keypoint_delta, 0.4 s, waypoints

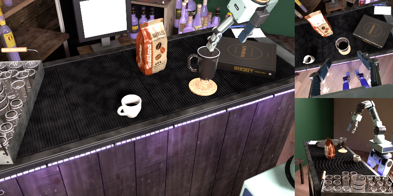R 230 450 801, -18 91 38, 90 0 43, 100. Camera 687, 0 64 77, 100 1 0

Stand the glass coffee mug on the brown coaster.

done
